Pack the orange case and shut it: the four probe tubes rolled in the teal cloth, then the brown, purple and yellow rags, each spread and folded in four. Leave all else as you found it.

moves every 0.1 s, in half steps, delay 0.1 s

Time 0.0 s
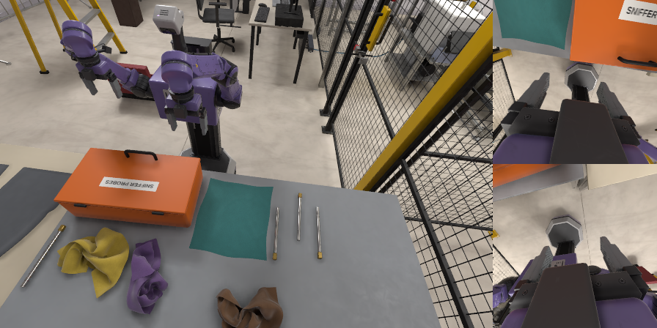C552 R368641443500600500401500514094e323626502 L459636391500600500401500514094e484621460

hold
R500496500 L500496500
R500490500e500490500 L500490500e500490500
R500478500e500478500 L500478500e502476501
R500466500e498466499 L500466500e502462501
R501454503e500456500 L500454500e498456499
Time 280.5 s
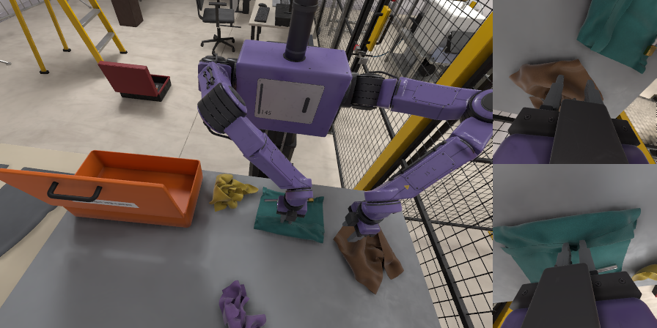C552 R548699340500600500401500513019e491583354 L597683323500600500496500600042e656584363

hold
R500500500500500500490
R500500500500500500490
R500500500500500500495
hold
hold
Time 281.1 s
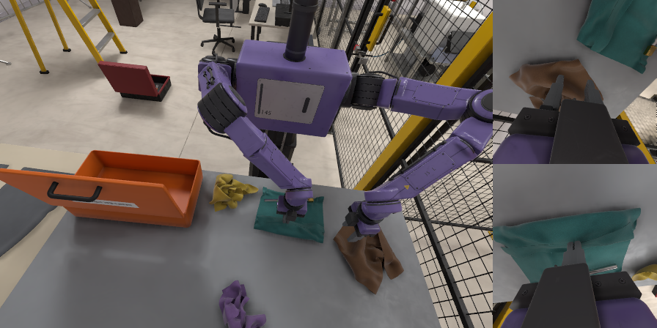C552 R548699340500600500401500513001e492583354 L597683323500600500496500600042e656584363

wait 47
R500496500
R499490497
R499480497
R499470497
R500460496
R500452491
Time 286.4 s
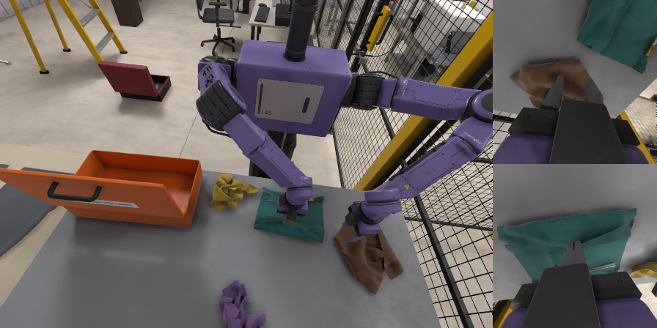C552 R548696340500600500401500513001e491581355 L597683323500600500496500600042e656584363

R497448483502502501500e478478505
R496450476e479486503
R495458464e479492501
R494466457e485498499
R494474453e484506497
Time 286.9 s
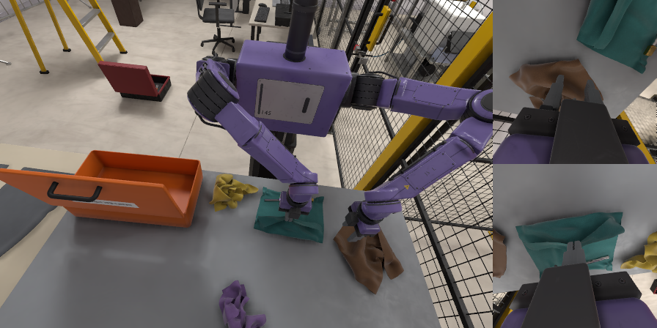C552 R547685335500600500401500514001e486576356 L597683323500600500496500600042e656584363

R494480448e487512494
R495488446e490518493
R493494446e497520492
R494500453e499520493
R495502460e501518494
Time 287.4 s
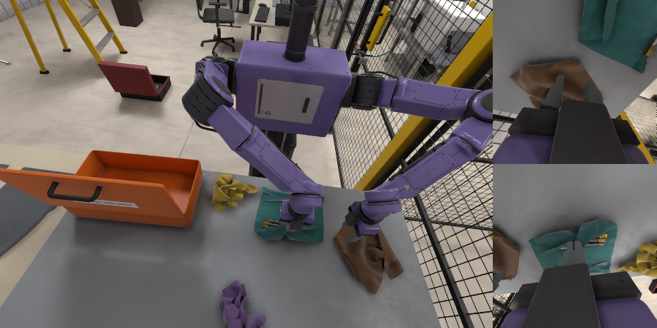C552 R546681323500600501401500514001e484580354 L597683323500600500496500600042e656584363

R498502472e502514496
R497502483e501508498
Re500502500
R499500497
hold
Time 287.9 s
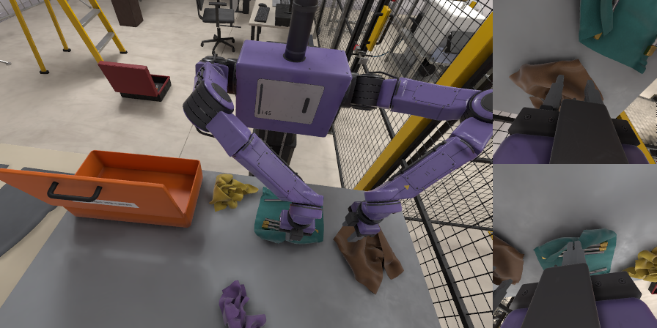C552 R545682318500600501401500514001e484582354 L597683323500600500496500600042e656584363

hold
R500502496
R500504491
R498510481
R497516474497500501500
R496526462
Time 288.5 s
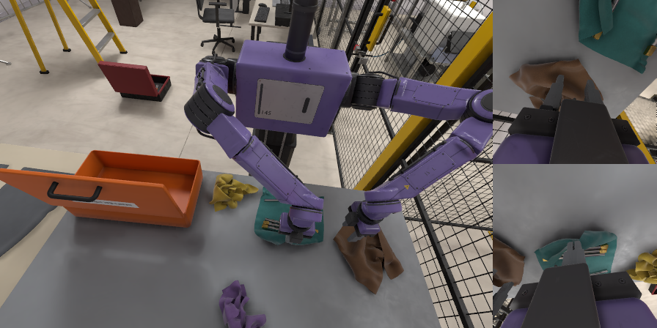C552 R545683315500600500401500514001e485584353 L597683323500600500496500600042e656584363

R498532454
R496538454
R495542455e512554493
R493548459e512558495
R493550463e511560496
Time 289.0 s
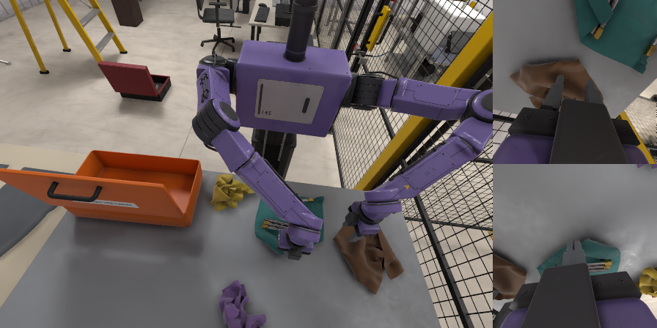C552 R544692305499600500401499514001e488595352 L597683323500600500496500600042e656584363

R496546471
R499538479
R500528487
R499518493
hold
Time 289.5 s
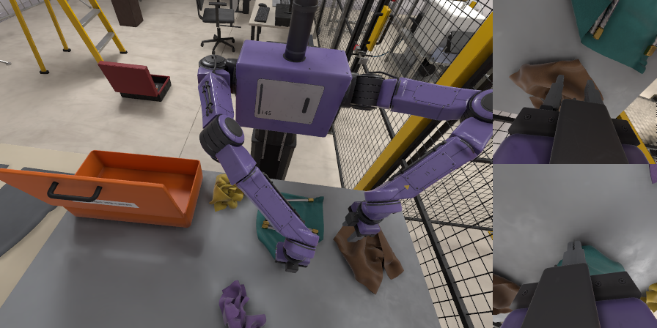C552 R543700300499600500401500514001e491604351 L597683323500600500496500600042e656584363

hold
hold
hold
hold
R498500499500500500522
hold
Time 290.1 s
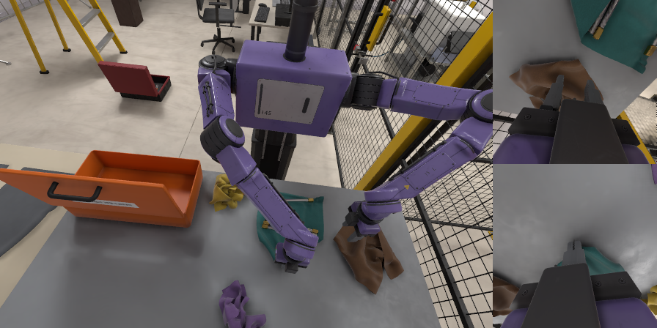C552 R543701300500600499401500514006e491604352 L597683323500600500496500600042e656584363

hold
R500500500
hold
R501494503
R501486503500500500503
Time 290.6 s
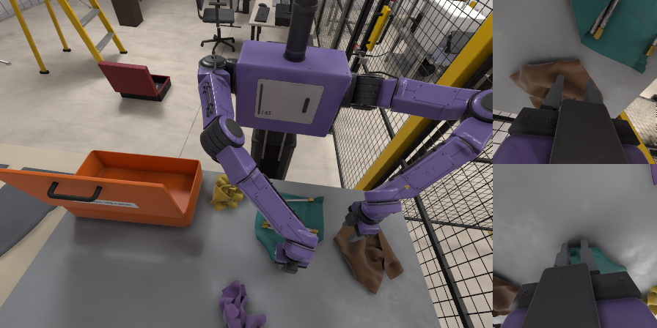C552 R543701300500600499401500514023e491604352 L597683323500600500496500600042e656584363

R499470506
R499456511501498498500
R500440527501496498500
R503430544503492499503
R504430564502488501500e468426507
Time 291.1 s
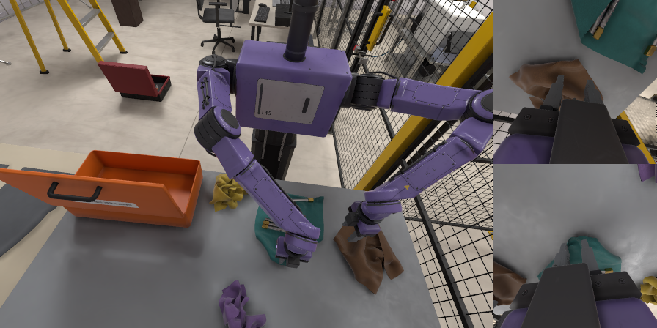C552 R543690304500600500401500512029e487594352 L597683323500600500496500600042e656584363

R505438576502486501500
R505448585500482500500
R505452589500482500503
R505456591502480501500e478442518
R505456591502480501500e480450519
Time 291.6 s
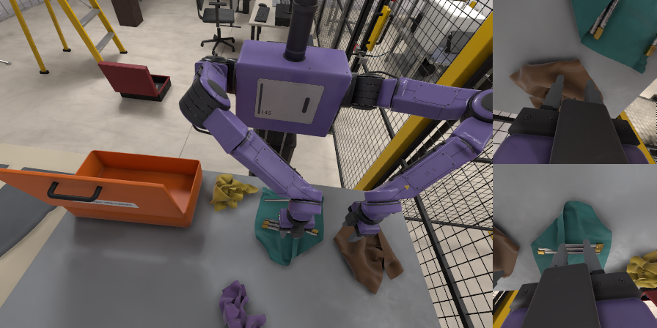C552 R545679321500600499400500500032e482580354 L597683323500600500496500600042e656584363

R505460580502482501500
R503466568502486501500
R503476548502490501500
R502486532
R503492517503496499500
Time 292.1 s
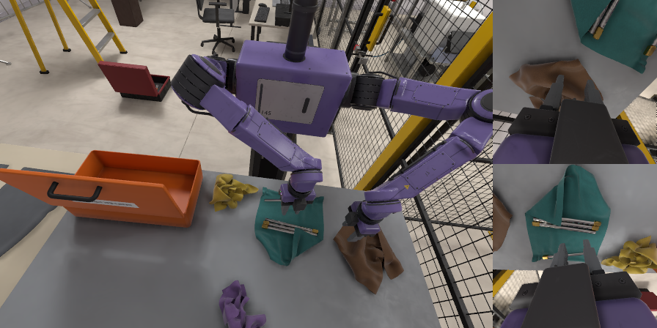C552 R545671336500600499401500488032e479570358 L597683323500600500496500600042e656585363

hold
hold
R499500502500500500500
hold
hold
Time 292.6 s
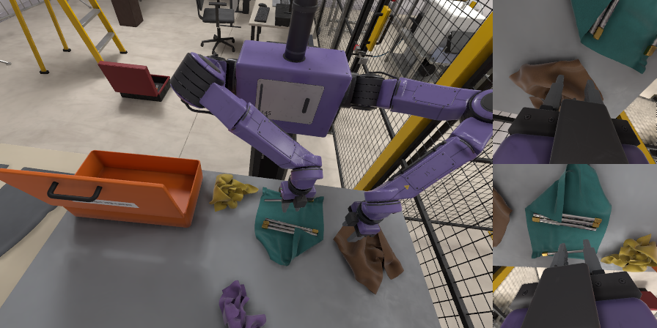C552 R546670338500600500401500487032e479569359 L597683323500600500496500600042e656585363

R499502502500498500500
R501504503500494500500
R503506508500488500500
R505510512500480500500
R507514517500472500500e500516491
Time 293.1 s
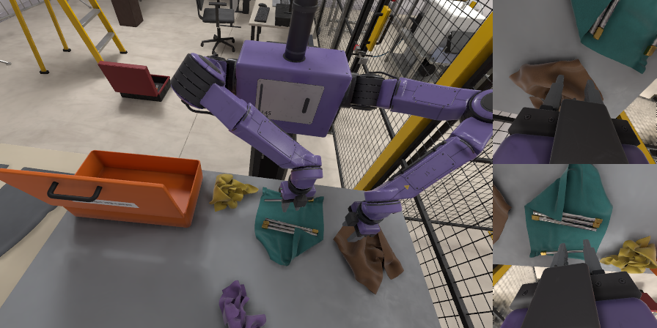C552 R546671339500600500402500482032e479570359 L597683323500600500496500600042e656585363

R507516521500466500500e498520490
R507518523500462500500e500520491
R507518523500460500500e502520492
R508518524500460500500e502518492
R508518524500460500500e504520491
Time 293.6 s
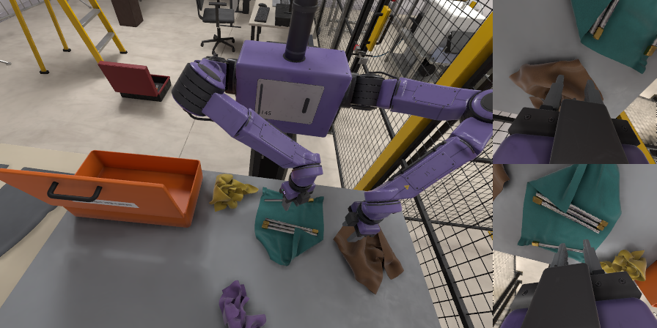C552 R548675344500600500412500453032e479574356 L597683323500600500496500600042e656585363

R508520524500460500500e506518492
R508520524500460500500e506520492
R508520524500460500500e503520493
R508518524500462500500e505520494
R508518524500462500500e505520494
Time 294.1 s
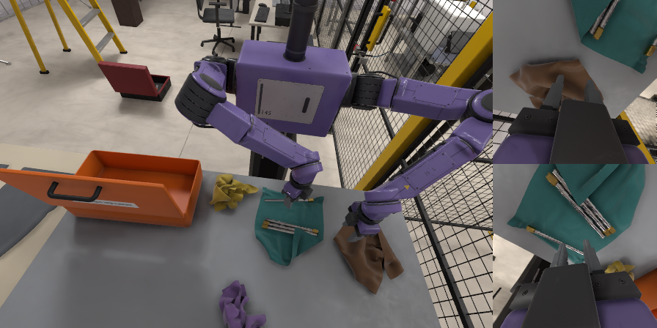C552 R550680349500600500431500428032e480579355 L597683323500600500496500600042e656584363

R509518522500462500500e505520494
R508518524500460500500e505520494
R508518524500460500500e507520495
R508520524500460500500e507518495
R508520524500460500500e507520495
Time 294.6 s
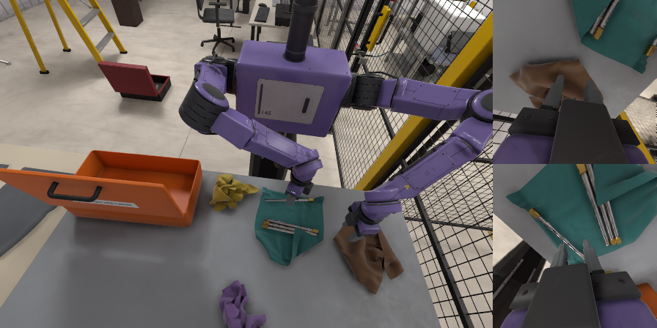C552 R552684355500600500456500410032e482583353 L597683323500600500496500600042e656585363

R508518524500462500500e509520495
R508518524500462500500e509520495
R508518524500462500500e511520496
R508518524500462500500e511520496
R508516520500466500500e506518496
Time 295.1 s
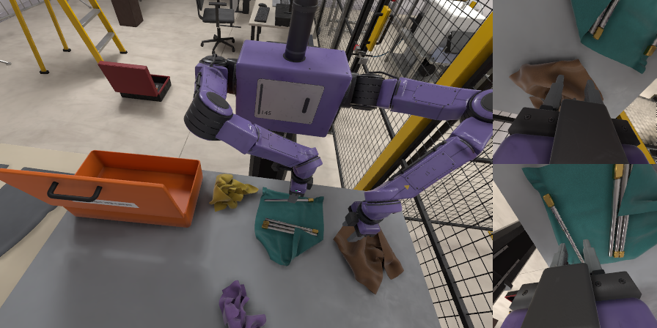C552 R554689360500600500485500401032e484588352 L597683323500600500496500600042e656585363

R506514516500472500500
R504510511500480500500
R501506507500488500500
R500502504500494500500
hold
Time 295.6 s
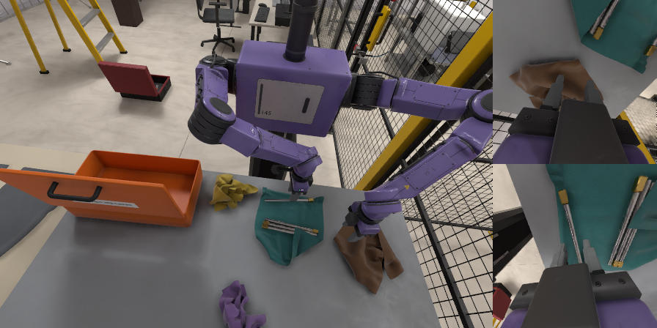C552 R555691362500600500500500400032e485590352 L597683323500600500496500600042e656584363

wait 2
R500504500
R500508500
R502516501
R502524501500498500497
R500534500
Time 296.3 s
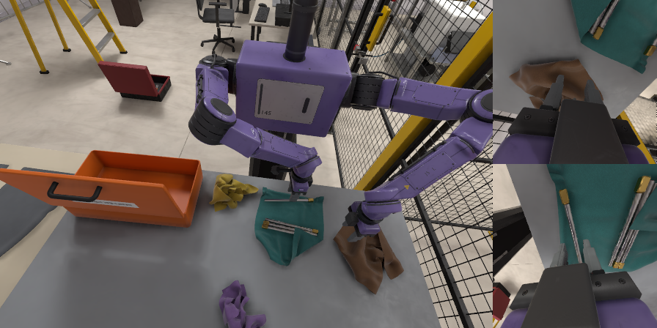C552 R555693363499600500501500400031e486592352 L597683323500600500496500600042e656584363

R500540500498496499500
R500538500e502532496
R500532500e499526497
R500522500501498498500e503516499
R499514502e504510500
